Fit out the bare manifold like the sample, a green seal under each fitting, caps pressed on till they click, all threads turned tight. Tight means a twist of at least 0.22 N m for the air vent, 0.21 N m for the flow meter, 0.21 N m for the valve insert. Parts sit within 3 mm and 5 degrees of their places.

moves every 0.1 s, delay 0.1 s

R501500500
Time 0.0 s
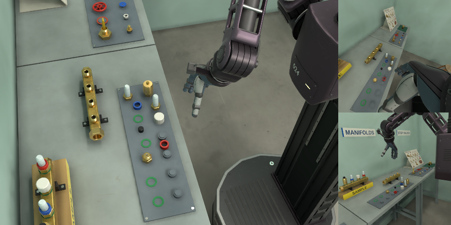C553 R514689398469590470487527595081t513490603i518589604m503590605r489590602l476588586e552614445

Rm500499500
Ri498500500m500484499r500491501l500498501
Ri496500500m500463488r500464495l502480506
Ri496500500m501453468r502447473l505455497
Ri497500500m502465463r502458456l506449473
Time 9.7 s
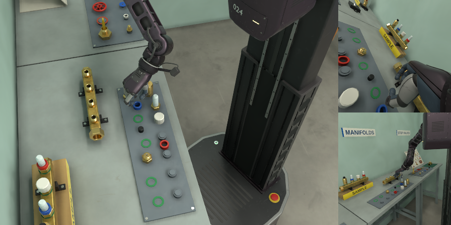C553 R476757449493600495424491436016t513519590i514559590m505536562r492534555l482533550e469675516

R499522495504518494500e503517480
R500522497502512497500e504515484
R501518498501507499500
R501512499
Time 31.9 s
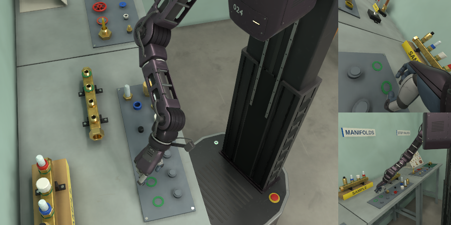C553 R489770390500600500433500426023t513515590i514563591m505537562r492534555l482533550e489704471

R500518499
R501515500
R501511500
R501507500
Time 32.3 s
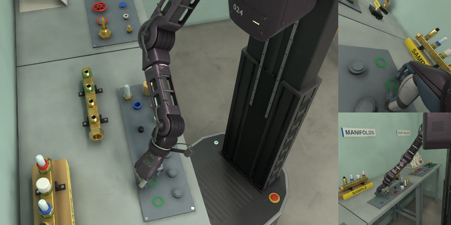C553 R489777390500600500433500426023t513515590i514563591m505537562r492534555l482533550e493706469

R501504500
Ri500501501
R501502500
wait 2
Rt501504500i501496501
hold
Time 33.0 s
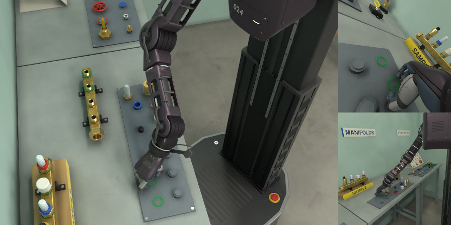C553 R489777390500600500433500426023t513515590i514563591m505537562r492534555l482533550e493706469

Ri500496501
Rt500503500i500496501
Rt500501501i500496501
Rt499500500i500499500
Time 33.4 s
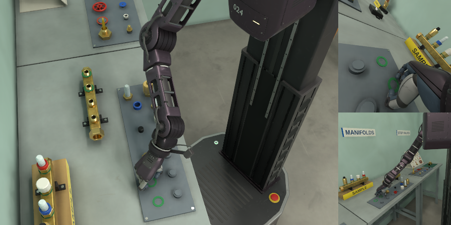C553 R488777390500600500433500426017t514518590i514560591m505537562r492534555l482533550e493706469

Rt500503499i501497499m500500498r500500498l500501498
Rm500500497l501500498
Rt500504499i500495499r500500497l501500498
Ri500495499m500500497l500500498
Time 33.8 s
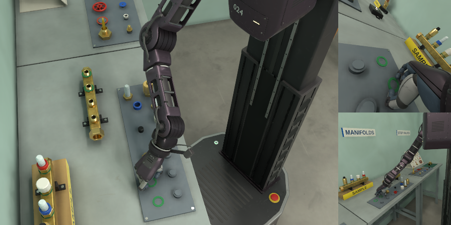C553 R489777390500600500433500426017t514519590i514560591m505537559r492534553l482533548e493706469

R501502500r500500498
Rm500500498r500501498l500501498
hold
R501500501
R500496501m500500501r500500501l500500501
R497489505t500504499i501494499
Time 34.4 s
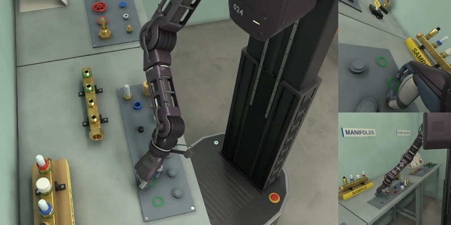C553 R489777390500600500433500426017t514519590i514560591m505537557r492535551l482534546e493706469

R491482511t500505498i501493498
R484478520t500506498e477489524
R478477530t500507498i501492497r500500499e473485532
R471476538e472482541
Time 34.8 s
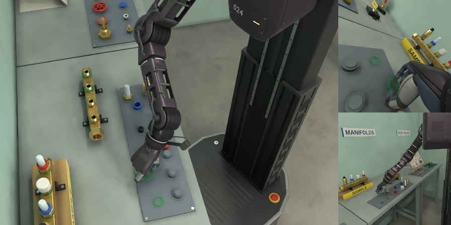C553 R485771394500600500433500426017t514519590i514559592m505537558r492534552l482534547e488704475

R467478543t501509498i502490497m500500499l500500499e475480545
R464479545e477476546
R464480547t501510497i502489496r500501499e480473546
R464482546t501511496i502489495m500500499e484471545
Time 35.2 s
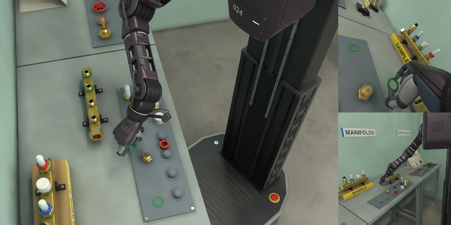C553 R471761412500600500433500426017t514518591i514559592m505537557r492534551l482534546e477695493

R464484547t501513495i502488494l501500499e488469543
R463484548
R464485547t500514495i502486494m500500499r500500499
R465486544
